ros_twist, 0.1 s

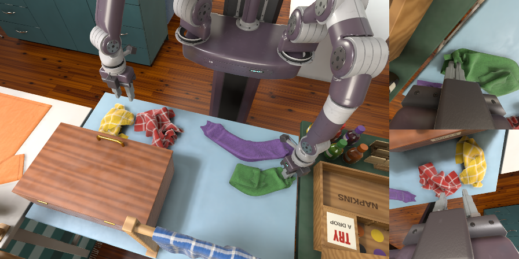R 343 -357 1024, 0 0 -100, -1 -100 0, 39. L 384 274 817, 4 -4 -100, 56 -83 5, 5. Base. Camera 816 18 1657, -53 -13 -84, -26 96 1

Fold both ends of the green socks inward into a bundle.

right_twist: {linear: {x: 0.000, y: 0.000, z: 0.000}, angular: {x: 0.00, y: 0.00, z: 0.00}}
right_gripper: {position: 0.039}
left_twist: {linear: {x: 0.000, y: 0.000, z: 0.000}, angular: {x: 0.00, y: 0.00, z: 0.00}}
left_gripper: {position: 0.000}
cmd_vel: {linear: {x: 0.000, y: 0.000}, angular: {z: 0.00}}
